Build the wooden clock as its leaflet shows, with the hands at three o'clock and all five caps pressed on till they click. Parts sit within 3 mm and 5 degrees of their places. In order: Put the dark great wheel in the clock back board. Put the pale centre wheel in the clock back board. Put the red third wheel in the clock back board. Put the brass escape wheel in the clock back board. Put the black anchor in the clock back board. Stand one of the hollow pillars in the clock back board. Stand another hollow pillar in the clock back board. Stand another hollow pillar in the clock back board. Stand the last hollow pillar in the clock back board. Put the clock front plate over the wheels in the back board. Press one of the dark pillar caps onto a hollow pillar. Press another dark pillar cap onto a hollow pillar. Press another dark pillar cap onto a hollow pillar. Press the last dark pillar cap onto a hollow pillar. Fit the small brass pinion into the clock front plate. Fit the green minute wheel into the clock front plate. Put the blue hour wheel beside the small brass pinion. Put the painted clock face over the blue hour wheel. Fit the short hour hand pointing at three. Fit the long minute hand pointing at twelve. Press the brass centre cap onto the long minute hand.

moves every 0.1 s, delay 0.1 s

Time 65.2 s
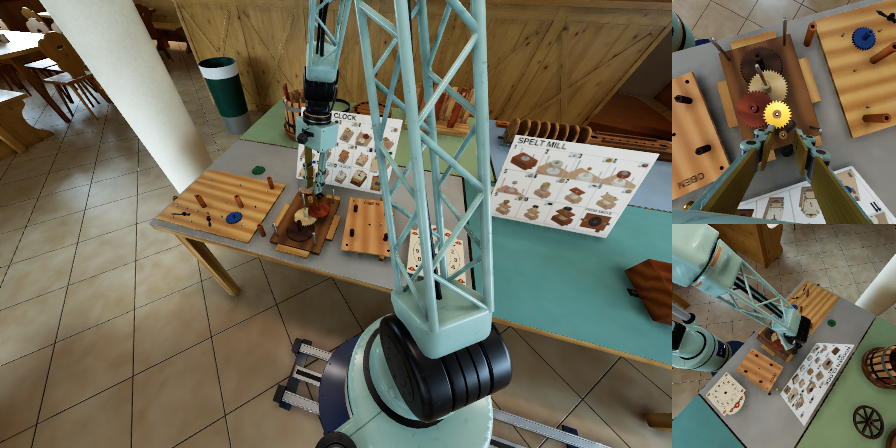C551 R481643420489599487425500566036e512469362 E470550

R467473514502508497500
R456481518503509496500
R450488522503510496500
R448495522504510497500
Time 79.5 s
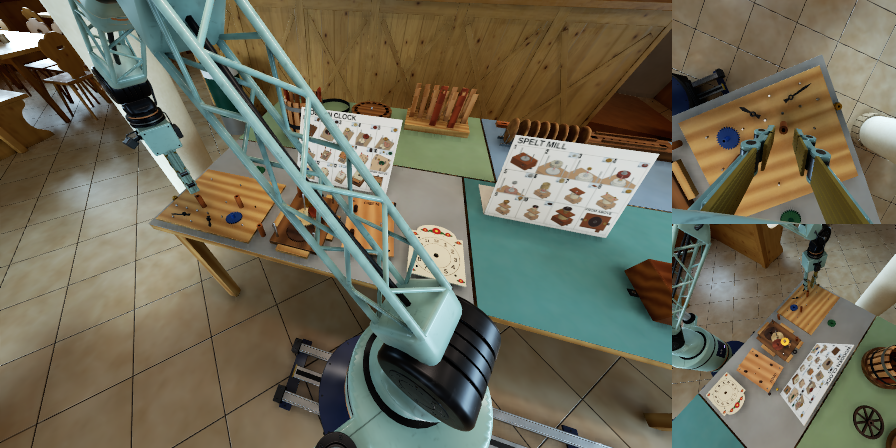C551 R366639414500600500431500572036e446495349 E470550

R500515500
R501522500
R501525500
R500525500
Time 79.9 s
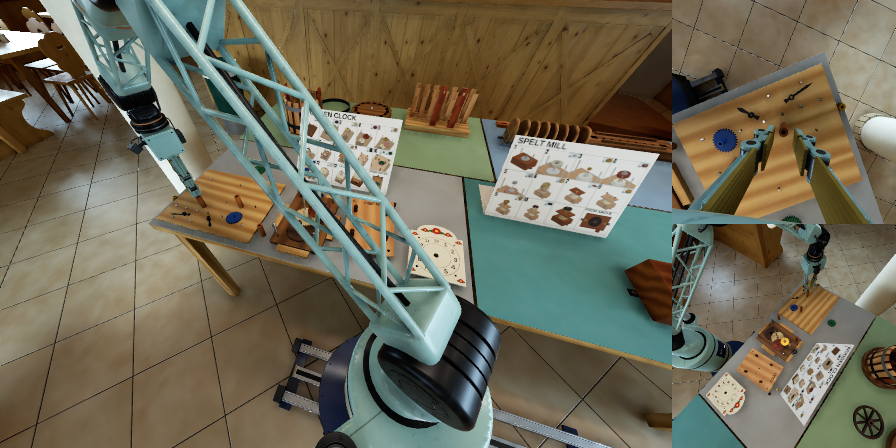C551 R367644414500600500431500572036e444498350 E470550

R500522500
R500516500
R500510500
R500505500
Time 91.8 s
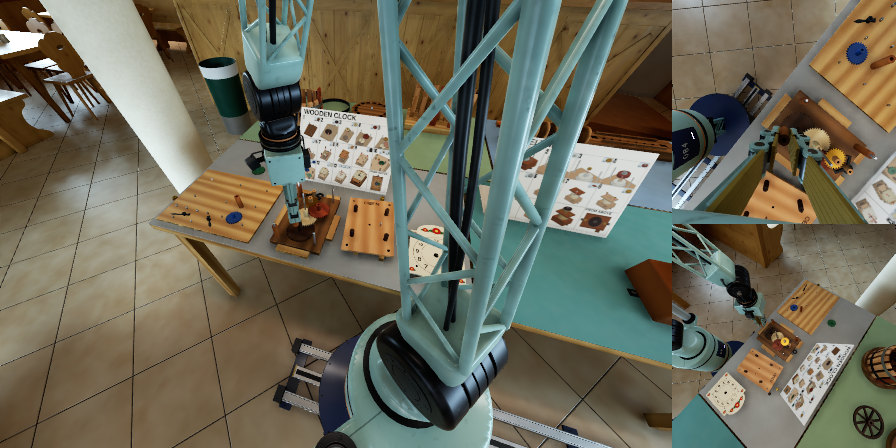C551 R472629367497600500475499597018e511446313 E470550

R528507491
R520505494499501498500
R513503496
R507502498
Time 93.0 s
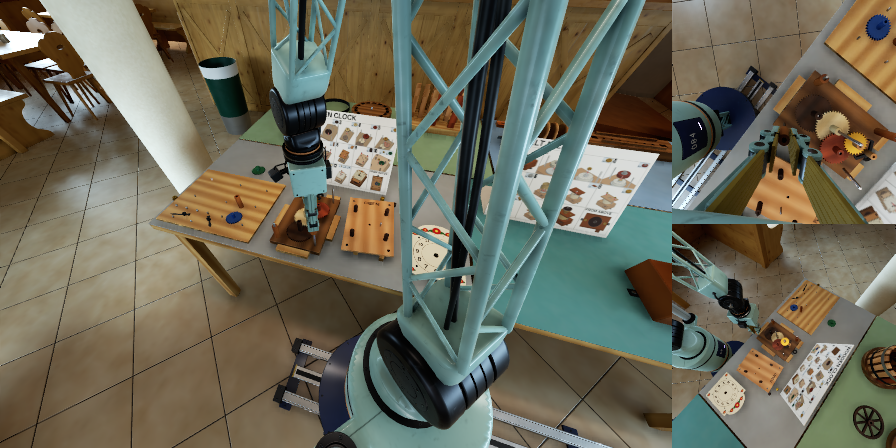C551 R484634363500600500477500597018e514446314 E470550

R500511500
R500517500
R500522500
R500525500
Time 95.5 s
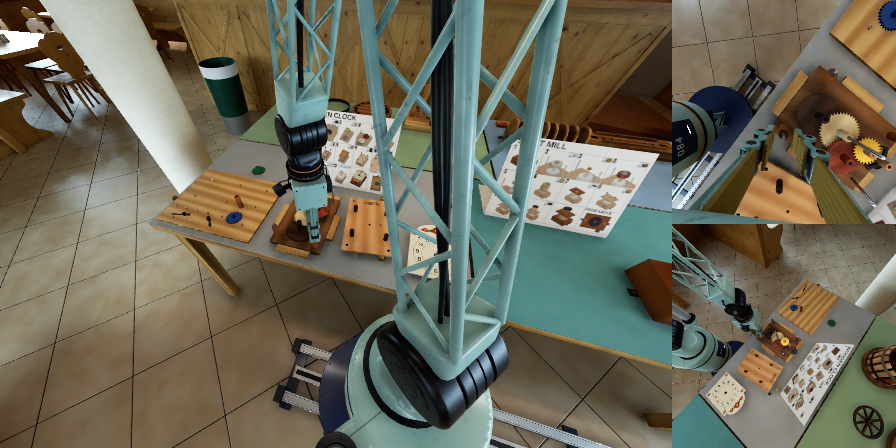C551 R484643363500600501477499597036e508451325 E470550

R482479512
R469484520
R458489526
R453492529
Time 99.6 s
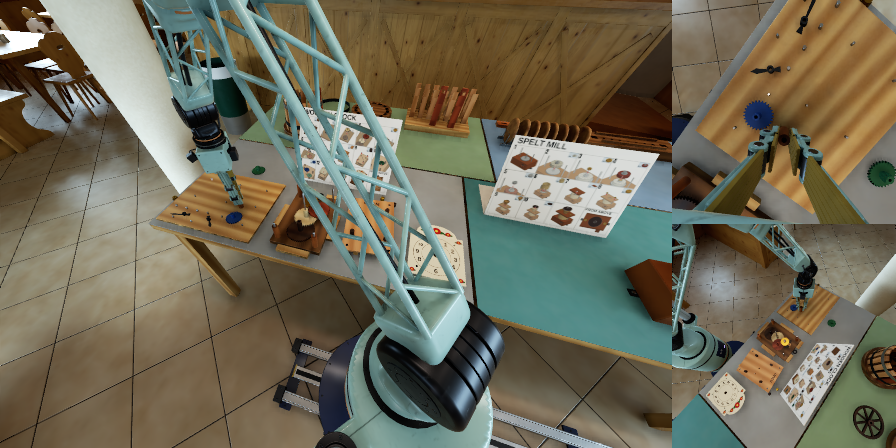C551 R405655413500600500477500597019e462486353 E470550

R500498500
R500491500
R503483500
R513474501500501500500
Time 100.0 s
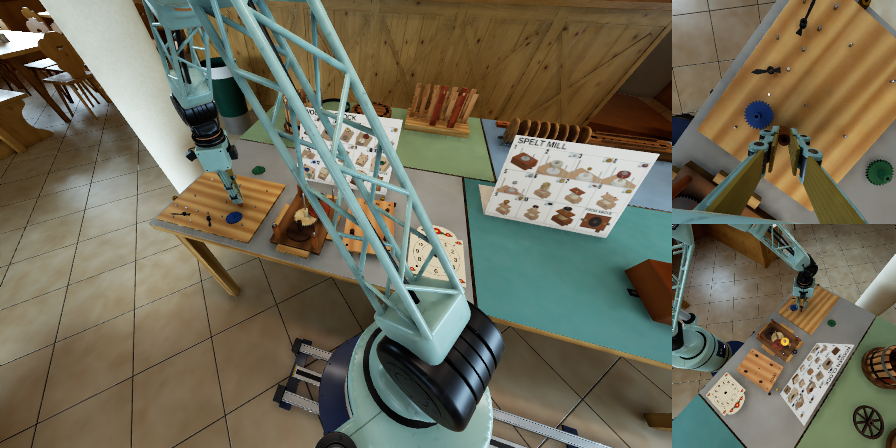C551 R405653413500600501477499597019e462485353 E470550

R525470501
R538470501499502500500
R548475501
R552480502499502499500
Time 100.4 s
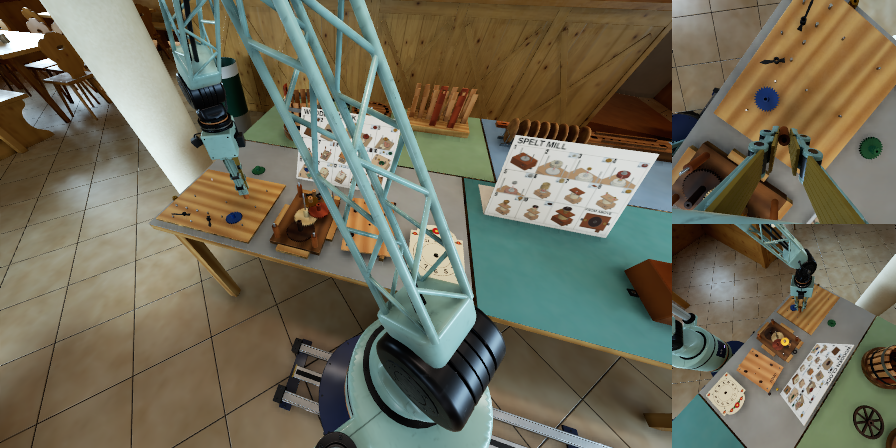C551 R417641414498600501479499598019e472476349 E470550

R554482502499502498500
R555485502499503498500
R556487502499503498500
R556489502
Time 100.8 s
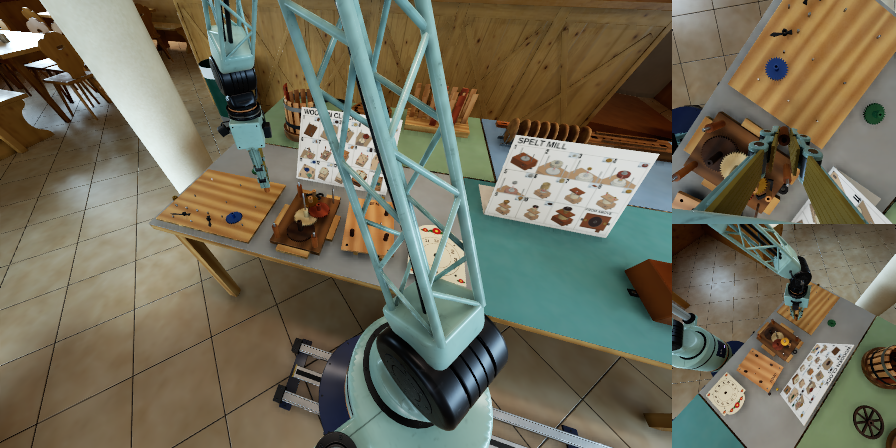C551 R440634415498600501482499598019e487467345 E470550

R556490502499502497500
R556492502499503497500
R556494502
R557496502500502498500
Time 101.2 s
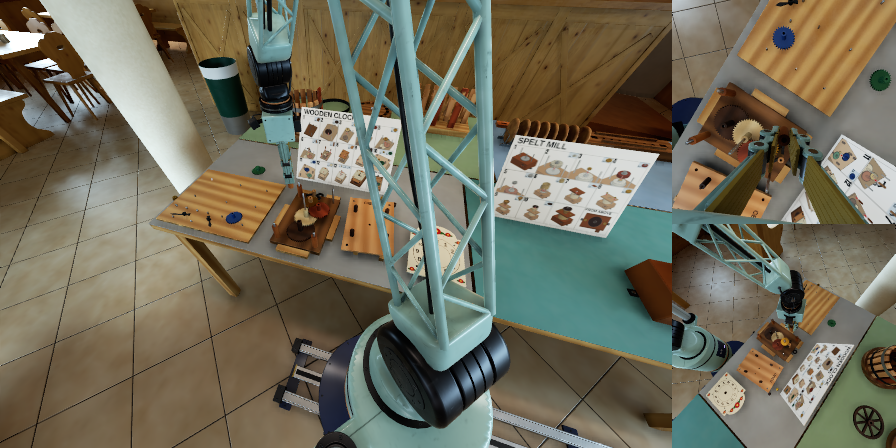C551 R463629415498600500485499599019e501461343 E470550

R557497501500502498500
R554499502500503498500
R550502502
R543505501
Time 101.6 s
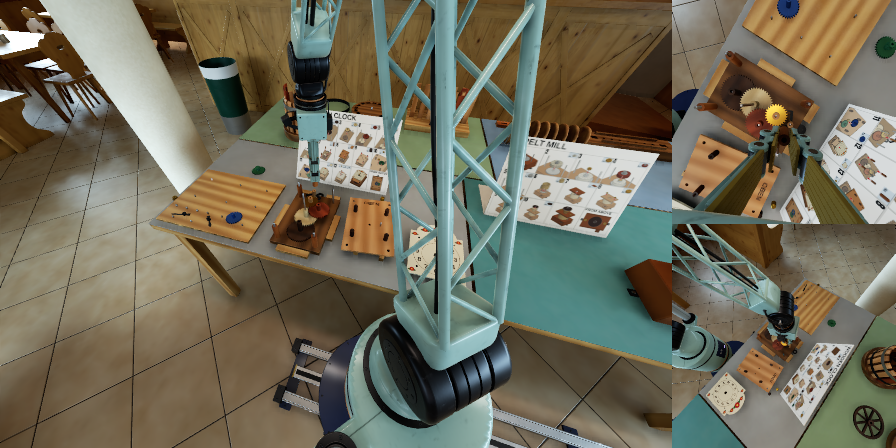C551 R486628416497600501489499599019e514457341 E470550

R534507501500501497500
R523506501
R514506501
R507504500
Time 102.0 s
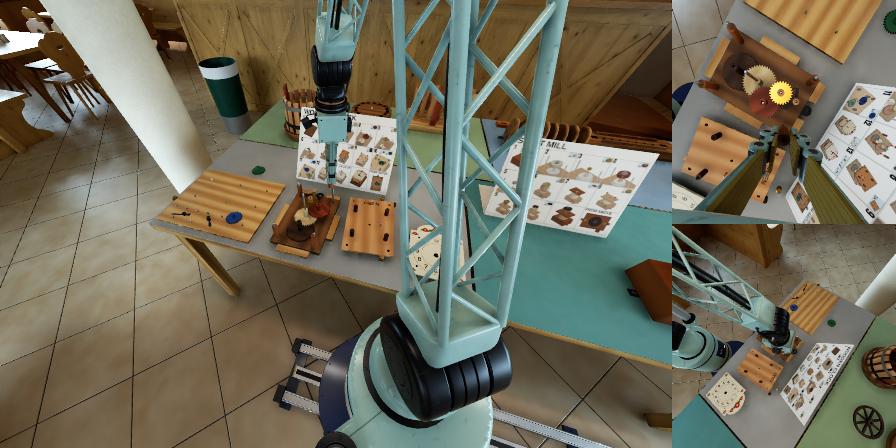C551 R499631416499600500490500599019e521456342 E470550

hold
R500500500
hold
hold
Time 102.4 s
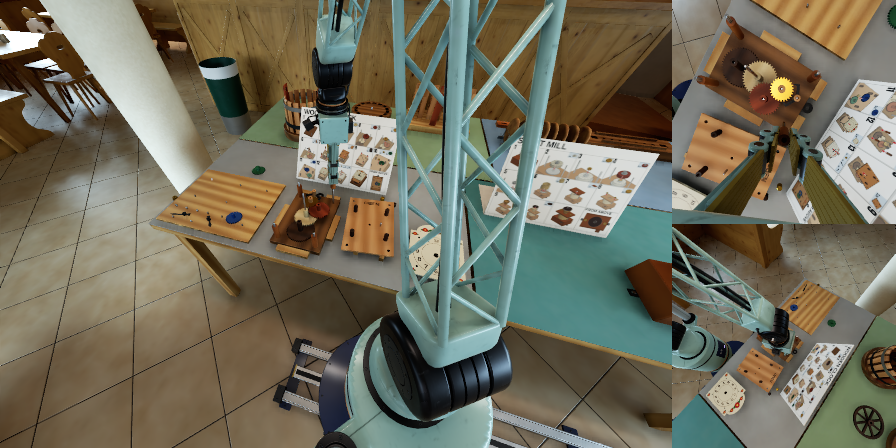C551 R500631416500600501489499599019e521456343 E470550

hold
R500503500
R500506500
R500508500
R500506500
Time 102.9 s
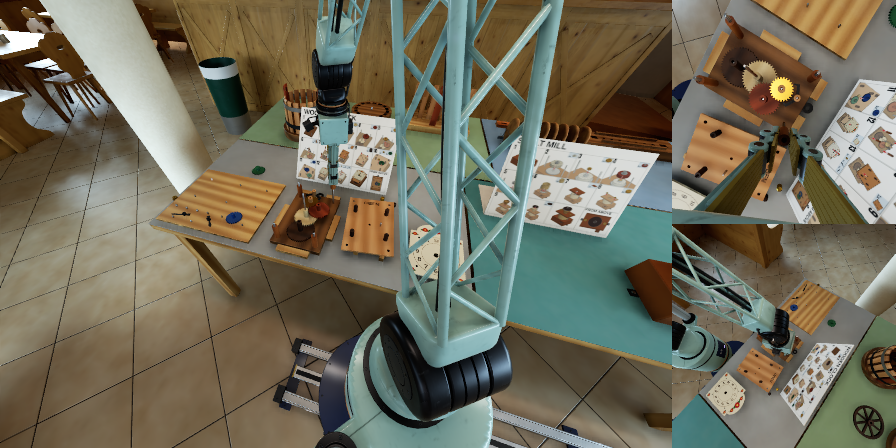C551 R500633416500600500490500599019e520457344 E470550

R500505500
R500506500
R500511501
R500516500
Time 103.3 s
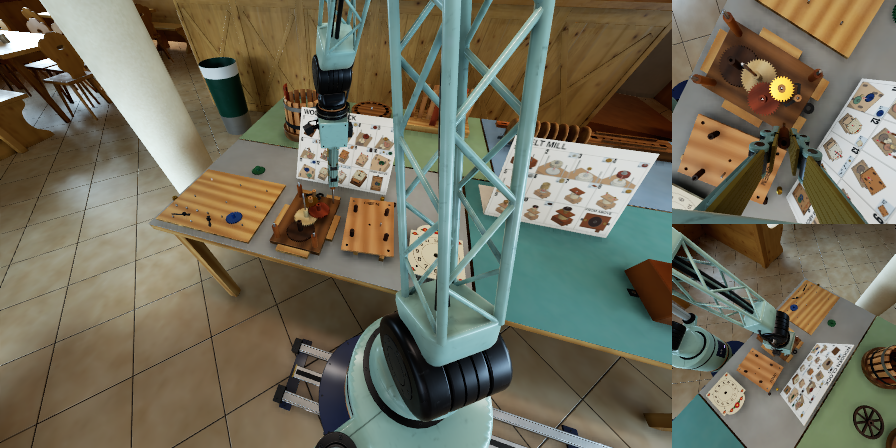C551 R500635416500600500490500599017e520458346 E470550

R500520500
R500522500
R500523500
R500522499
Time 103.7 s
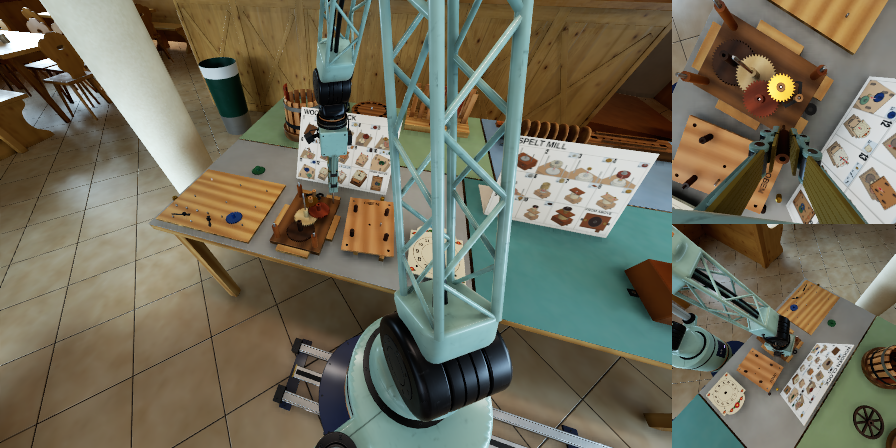C551 R500643416500600500490500599017e518462351 E470550

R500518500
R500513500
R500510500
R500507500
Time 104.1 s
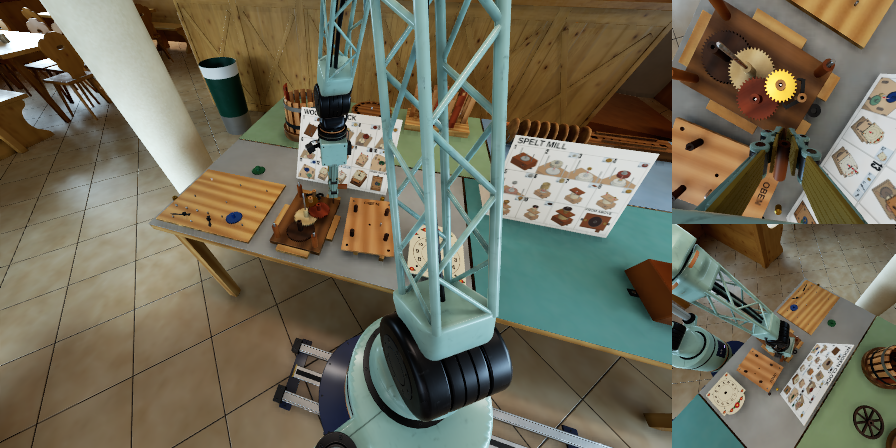C551 R500651416500600501490499599013e517465357 E470550

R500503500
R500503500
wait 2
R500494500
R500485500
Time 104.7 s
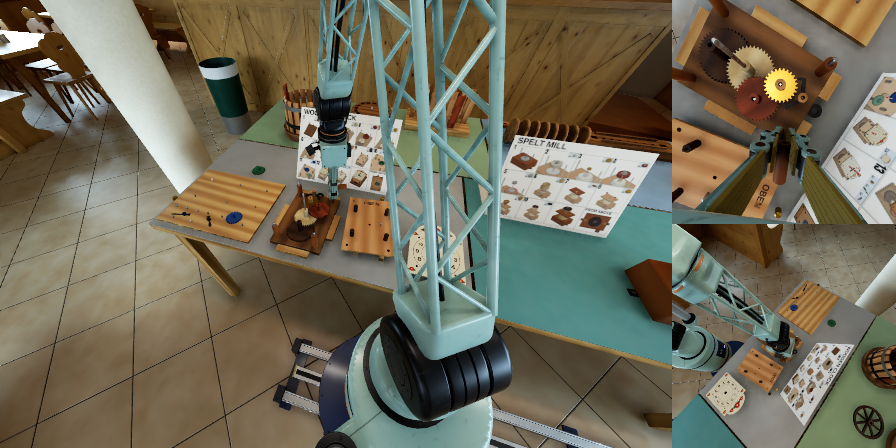C551 R500652416500600501490499599013e516466358 E470550

R500477500
R500475500
R500472500501500500500
R498471500501501501500
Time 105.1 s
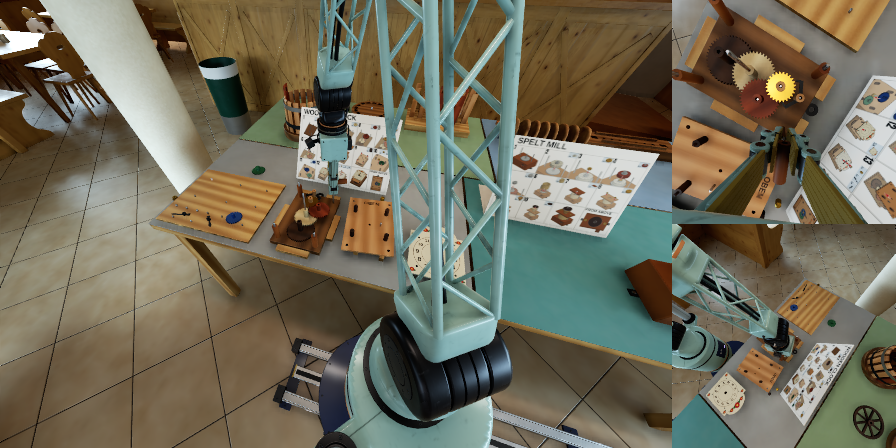C551 R500644416500600502490498599013e518462352 E470550

R494474500504505503500
R491478499507509505500
R487481498510511506500
R484483498510513508500
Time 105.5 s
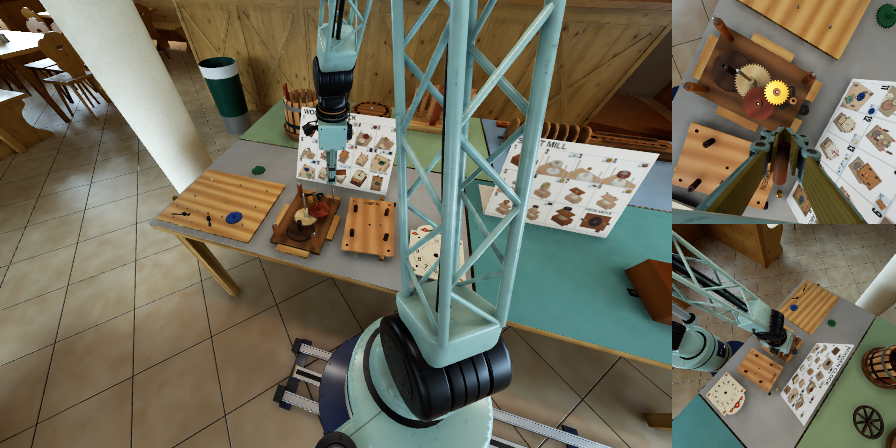C551 R498633416497600507497492600011e521455341 E470550

R481485498510514509500
R479487498510514509500
R477488497510514509500
R475490496510514510500
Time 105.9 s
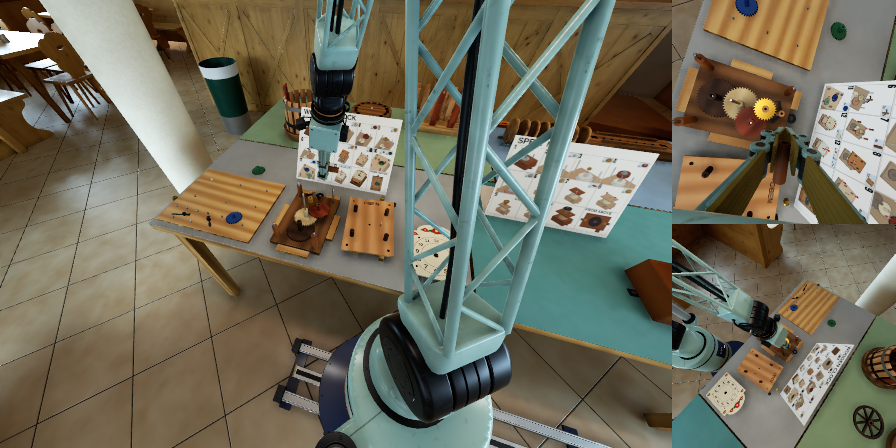C551 R490627415489597524518478596011e521450329 E470550

R473491496509513511500
R472492496509513510500
R474493496507512509500
R475493496506510508500
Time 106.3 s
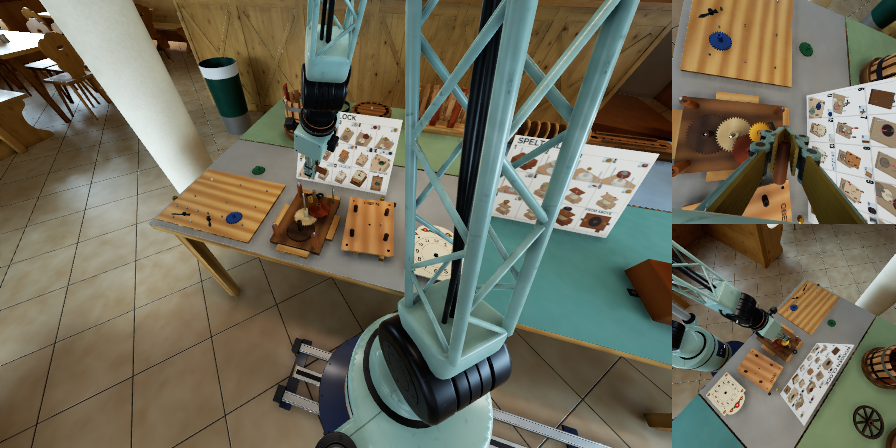C551 R480624414483590539540470586011e519448322 E470550

R475494497506509508500
R471494496506510510500
R468496495507511511500
R465497494508512512500
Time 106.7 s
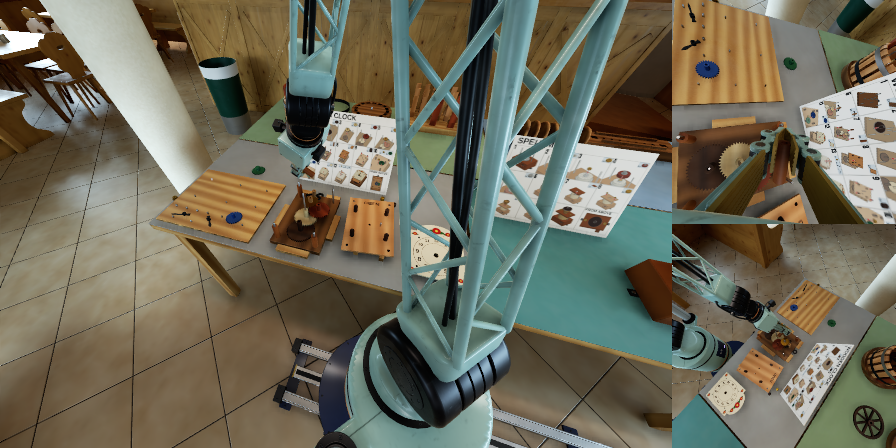C551 R470622413480584550557468576011e514448319 E470550

R464499493509512513500
R464500493509512513500
R462502493509511513500
R462503492510511513500
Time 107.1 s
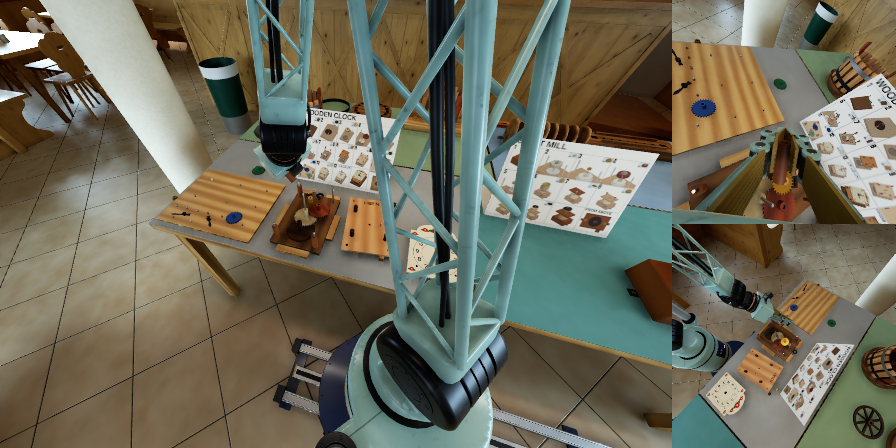C551 R455621410477573564575471560011e503450319 E470550

R461505491510511513500
R461507490511510513500
R461510491512509513500
R462511490513508513500
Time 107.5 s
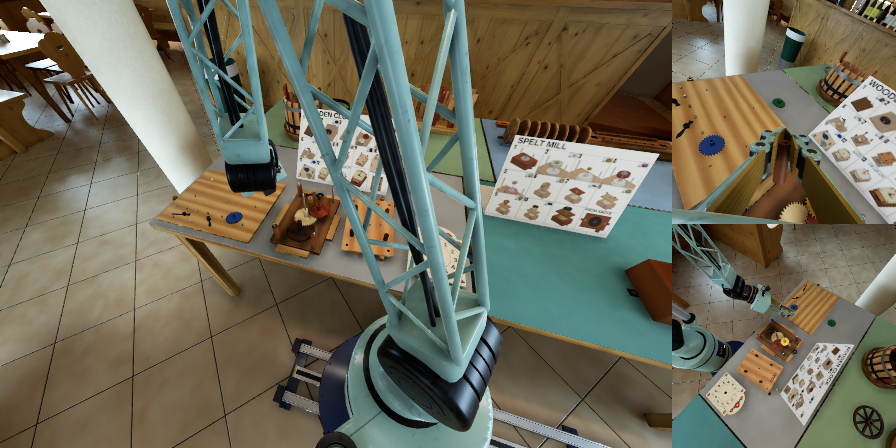C551 R439623406477560577588480543011e482458321 E470550

R463513488513508513500
R467516487514507511500
R470518488514506510500
R474519488514504509500
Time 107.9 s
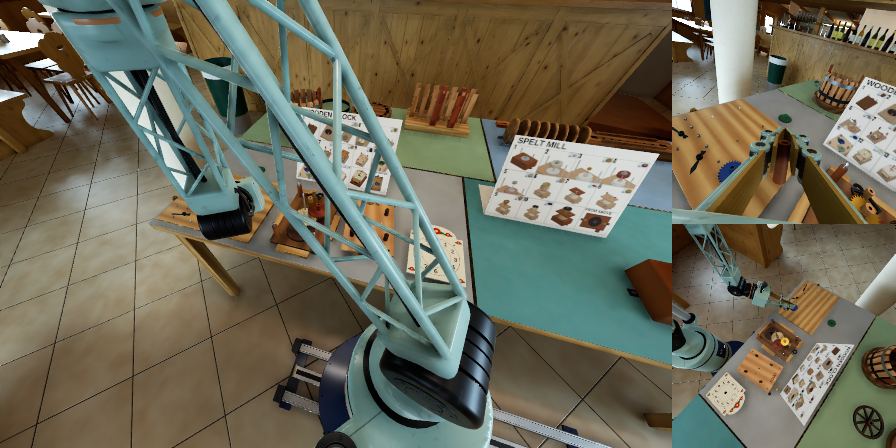C551 R424628401477542588595490529011e453474322 E470550

R480520487513503508500
R484522487513503507500
R487522488513502507500
R492524488512502506500
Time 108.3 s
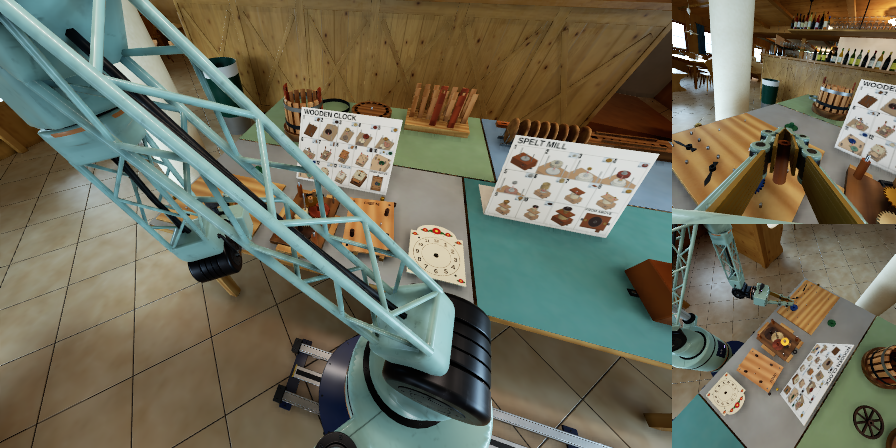C551 R415635396478524595597497523011e426497320 E470550

R497524488512501506500
R500525487512501504500
R504525488511500503500
R506522490509500501500
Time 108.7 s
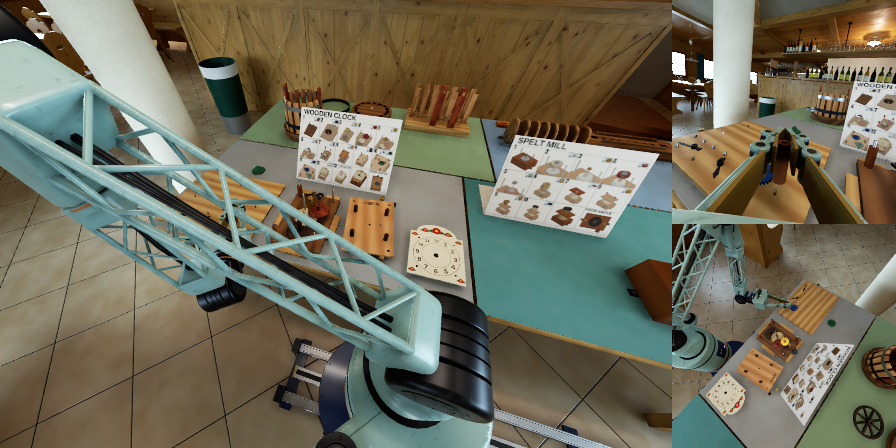C551 R413645391478507597598502522011e406523317 E470550

R507517493
R505512496501500499500
hold
hold
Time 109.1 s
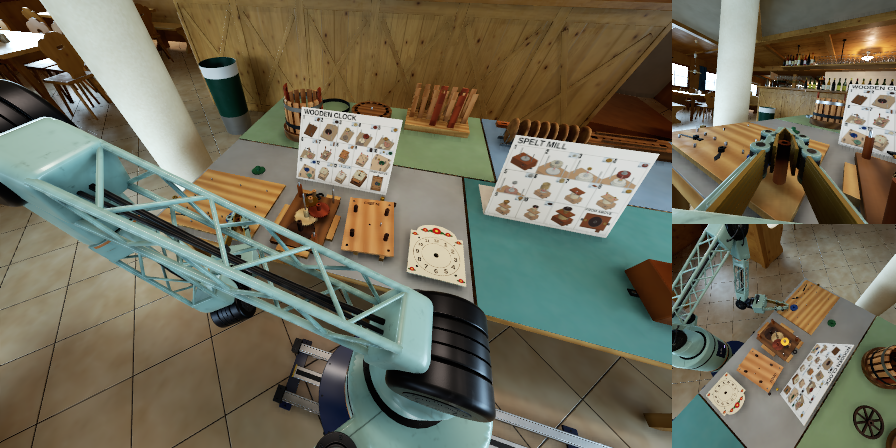C551 R415652387477499597597501523011e398541317 E470550

hold
R500505500
R500509500
R500509500
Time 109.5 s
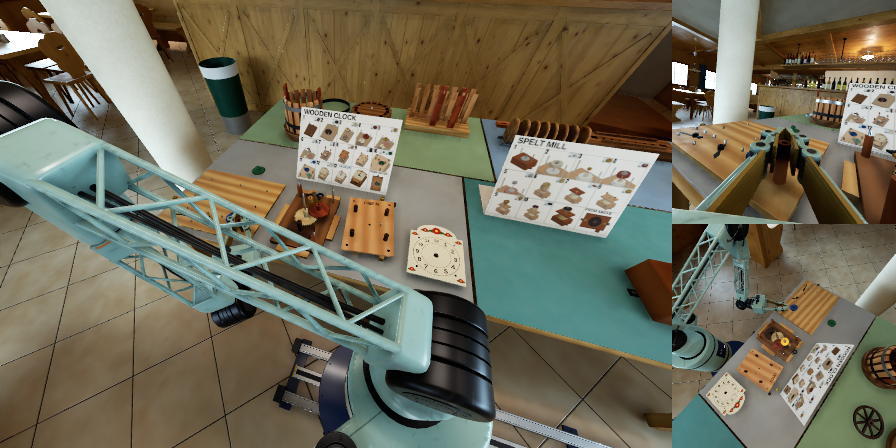C551 R416653387478500597597501522011e397541317 E470550

R501506500
hold
R500501500
hold
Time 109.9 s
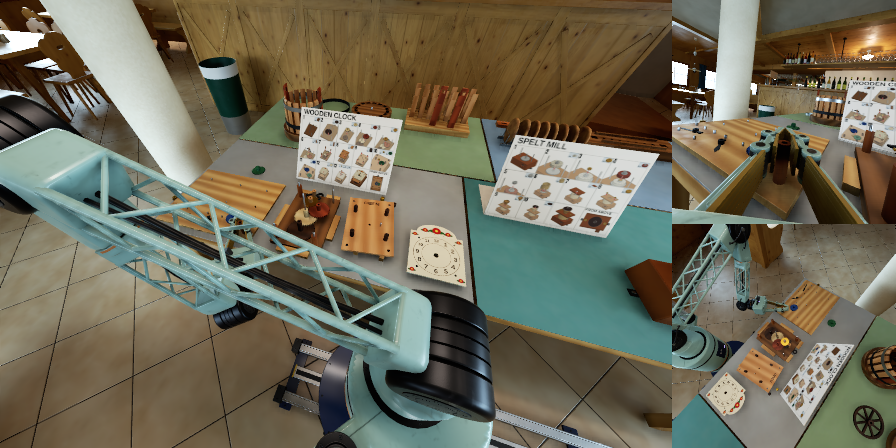C551 R416655387478500597597501522011e396545317 E470550

hold
R500500500500500500520
hold
hold
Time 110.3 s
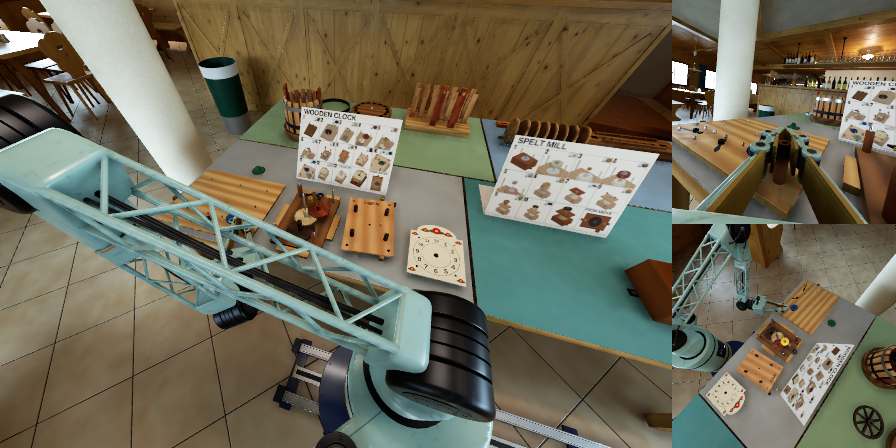C551 R416655387478500597597501522012e396544317 E470550

hold
hold
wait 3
R500496500
R500488500
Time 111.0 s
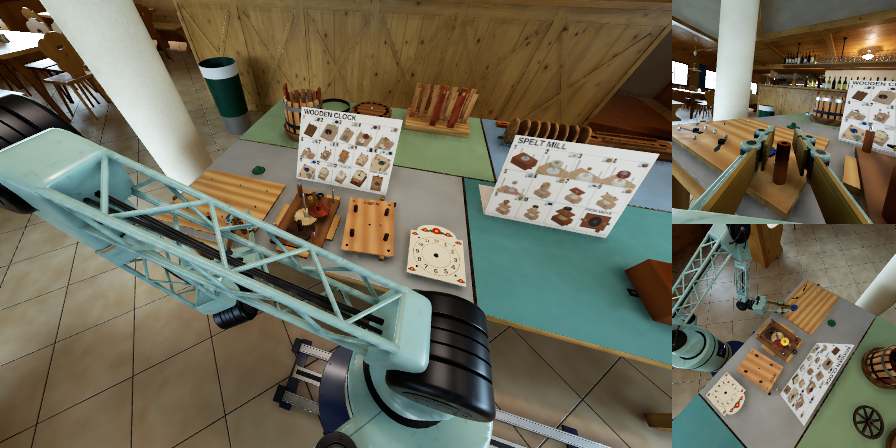C551 R416655387478500597597501522036e396545317 E470550

R500481500
R500478500
R500481500497500500500
R500489500493500501500
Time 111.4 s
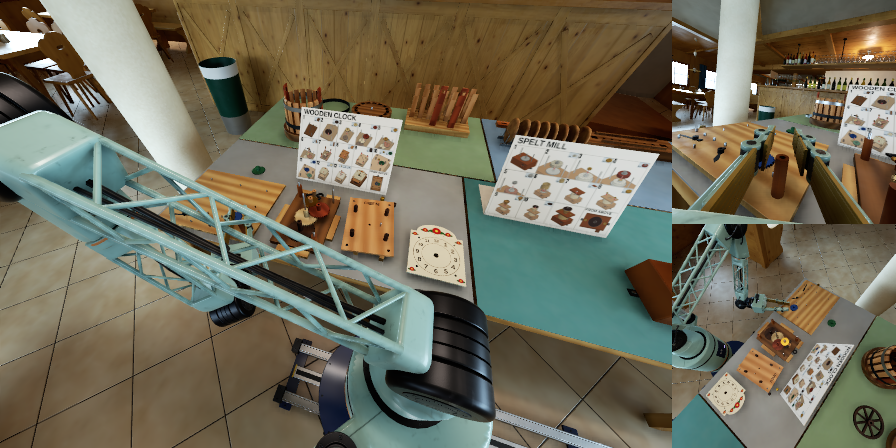C551 R416650387478500597597501522036e399537316 E470550

R500496500490500502500
R500499499489500503500
R501498499488500503500
R500498499488500503500
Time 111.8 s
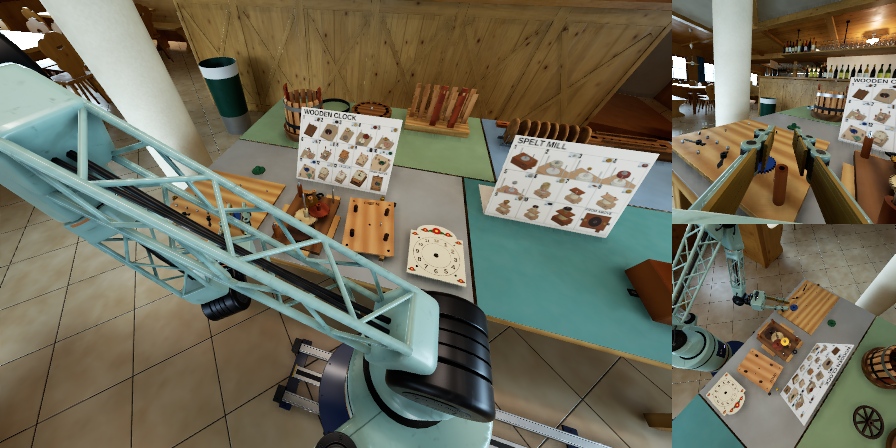C551 R416646387477511597597506522036e406523315 E470550

R500498500488499502500
R500499499488499502500
R501498499488499503500
R500498499487500503500
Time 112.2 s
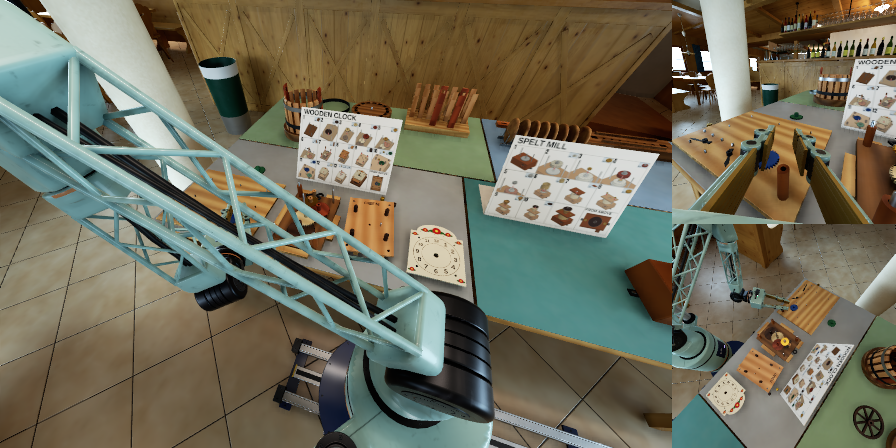C551 R416645387476525594597513521036e415509315 E470550

R500499499487500502500
R500498499487499502500
R500499499486499502500
R501498499486499503500
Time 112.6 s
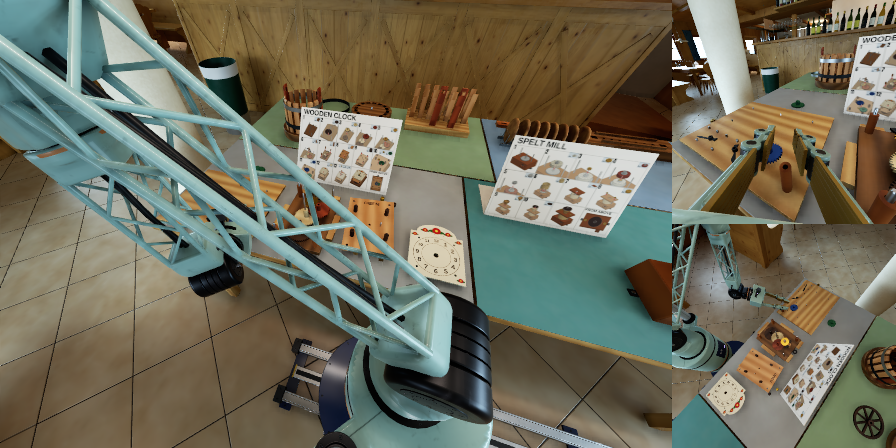C551 R416645386475538589596520519036e426495315 E470550

R500498498485498503500
R500498498484498502500
R501497498483498502500
R500497497482497502500
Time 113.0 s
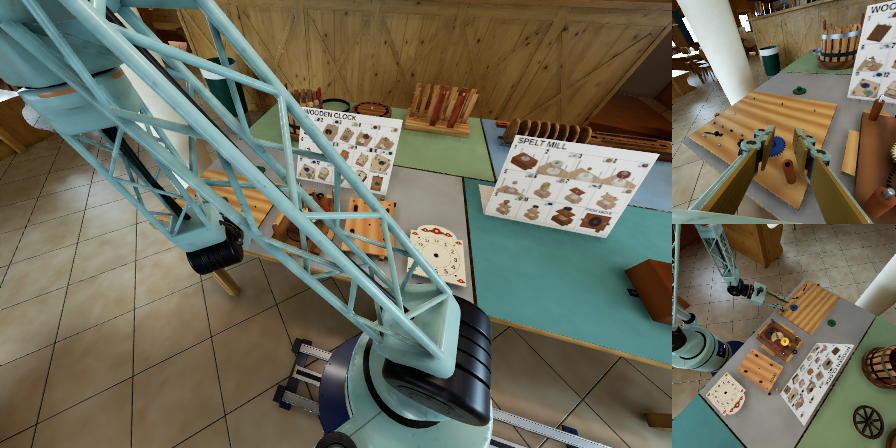C551 R416644385472553580595527515036e441481317 E470550

R501497498481496501500
R501497497480496500500
R501497497479495499500
R500496496479494498500
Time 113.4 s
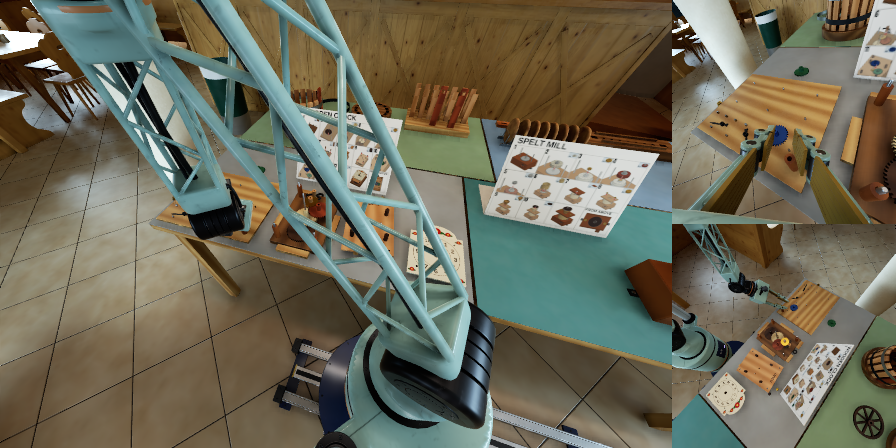C551 R416644384469570564594532511036e460468319 E470550

R501496497480493496500
R501496496481492495500
R501497497483491494500
R500497498485491493500
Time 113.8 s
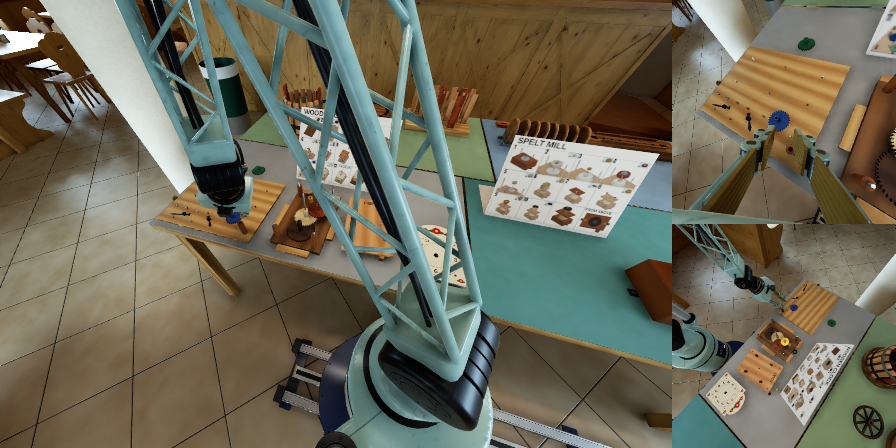C551 R416642382468586541595530511036e477460321 E470550

R500497498486491492500
R500496498488491491500
R498495497490491490500
R499498497491492489500
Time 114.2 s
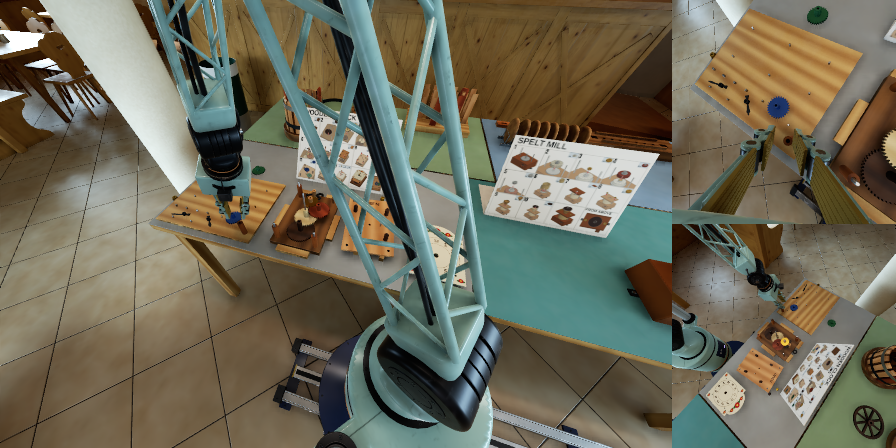C551 R417641381475595520596522518036e482459324 E470550

R500500499492492489500
R500499499493492489500
R500498499494493490500
R500498499495494491500
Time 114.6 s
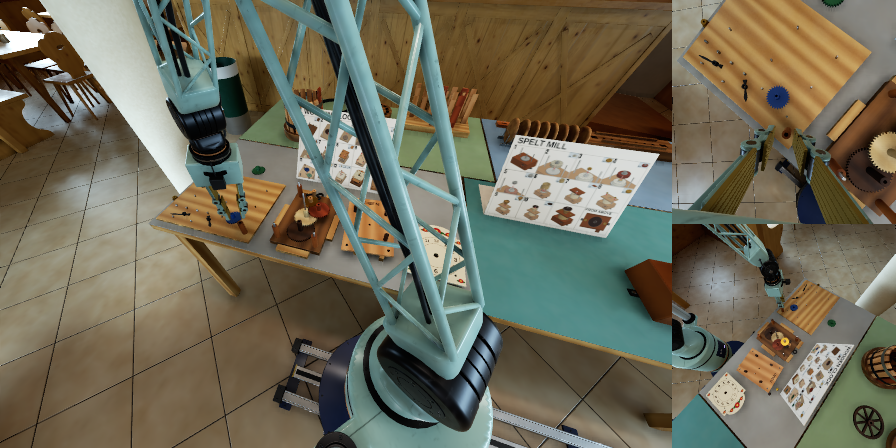C551 R417640380486599508596511527036e479461327 E470550

R500499500496495493500
R499499500498496495500
R500499499499498497500
hold
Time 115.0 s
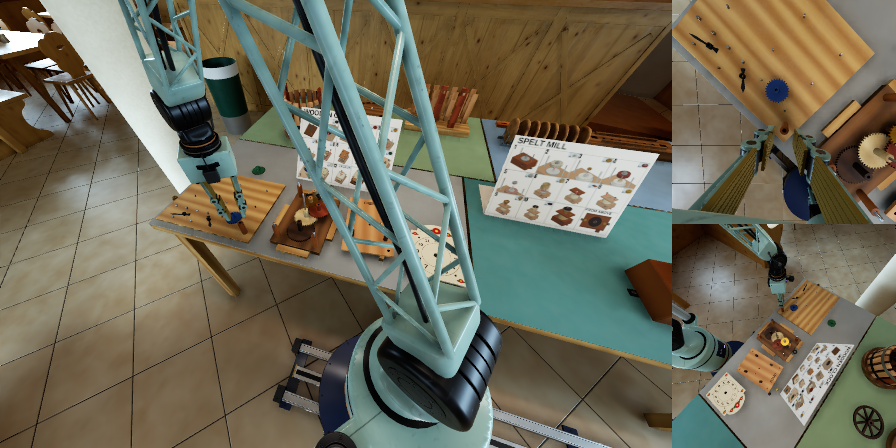C551 R417639380498600500594501535036e475464329 E470550

R500500500500500499500
hold
hold
R501510500
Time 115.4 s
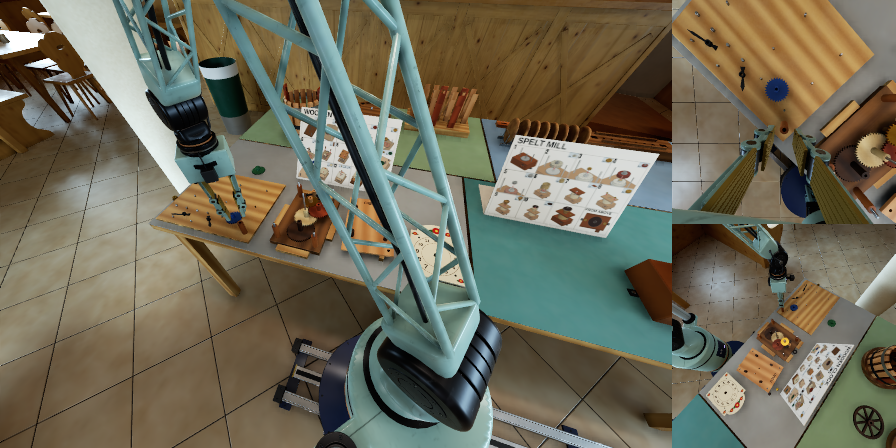C551 R417639380500600500593500536036e474464329 E470550

R500520500
R500528501
R500527500
R500522500
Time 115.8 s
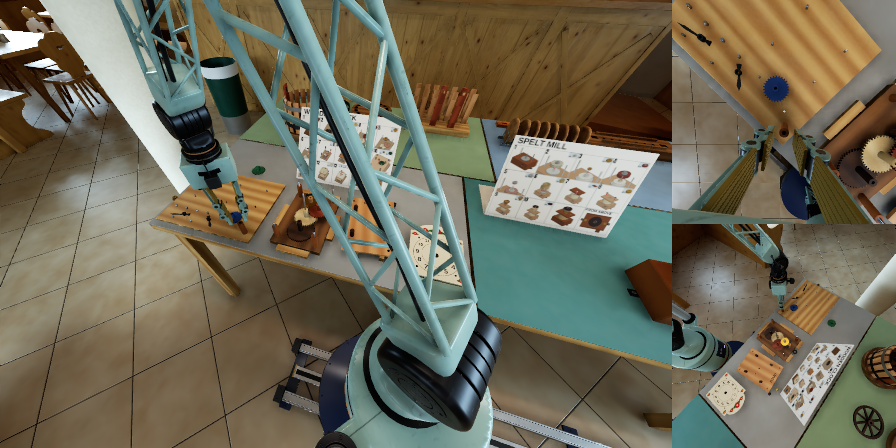C551 R417646380501600500594499535036e471468332 E470550

R500515500
R500506500
hold
hold
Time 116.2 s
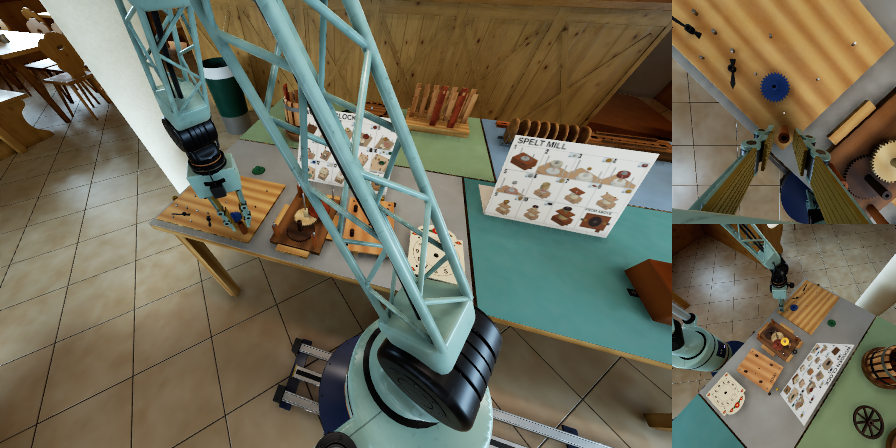C551 R417653380500600500594500535036e467471335 E470550

R500500500
R500500500500500500474
hold
R500500500
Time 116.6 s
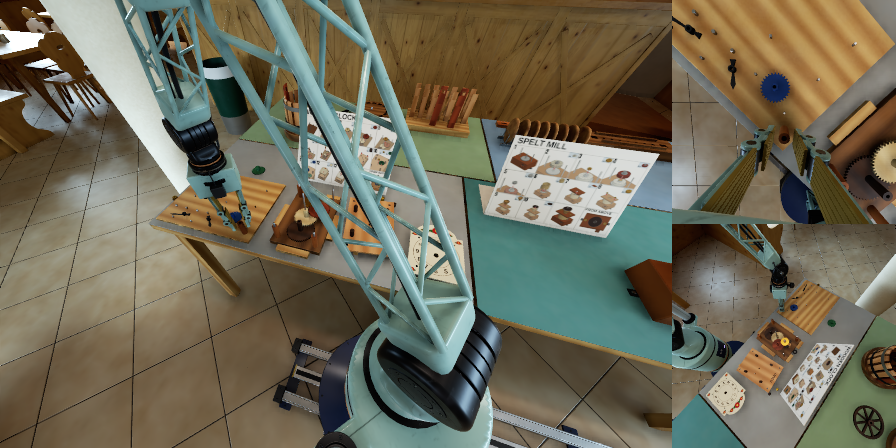C551 R417653380500600500594500535033e467471335 E470550

hold
hold
hold
R500499500
R501492500
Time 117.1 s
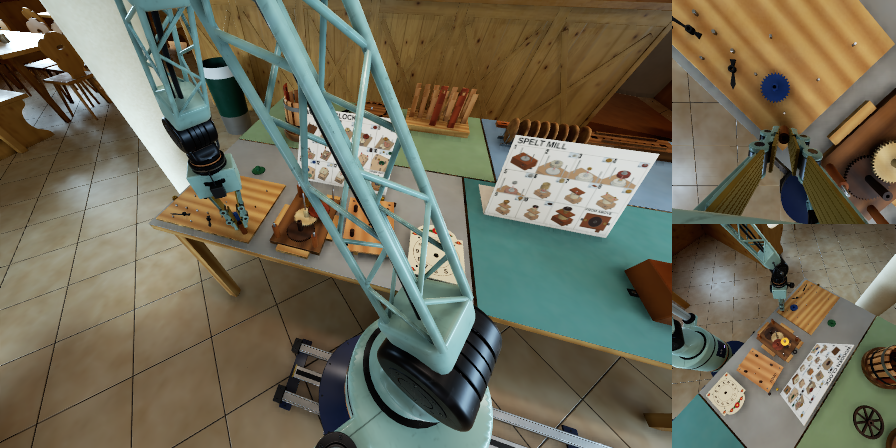C551 R417653380500600500594500535018e467471335 E470550

R502484501
R510475505
R520471509
R533470514
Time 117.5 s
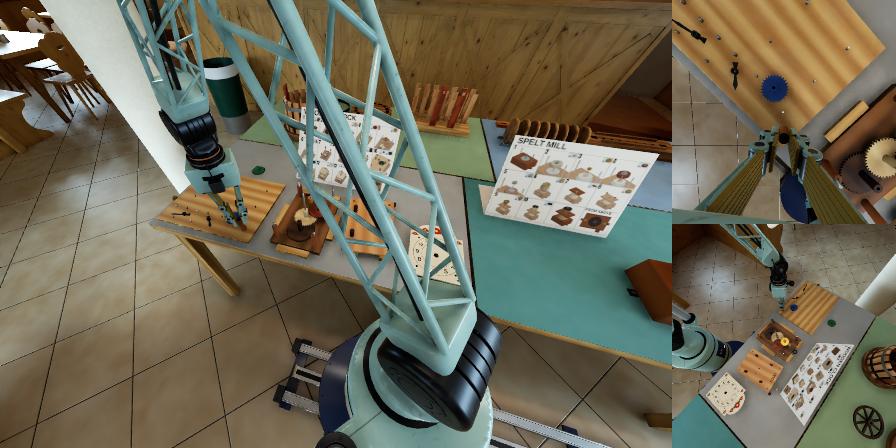C551 R419647381500600501594500535018e471468333 E470550

R541474518
R546478520
R547481521
R548485521500500498500
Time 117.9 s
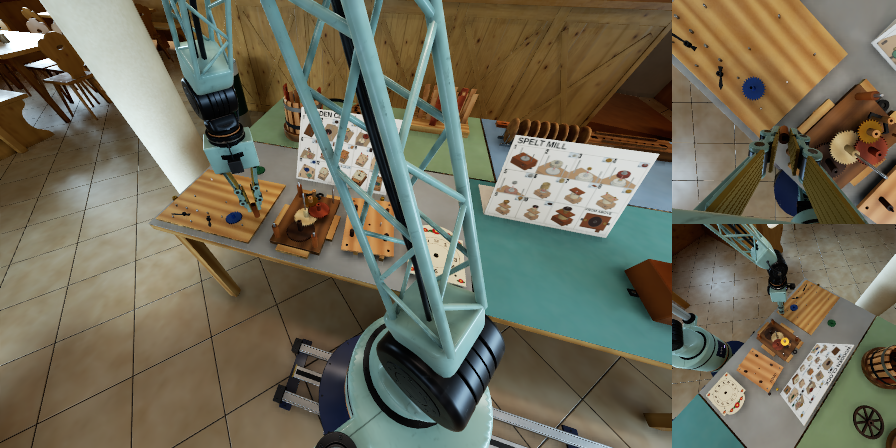C551 R434635388498600500593502535018e486460331 E470550

R549488521
R549489522
R549490522
R550492522
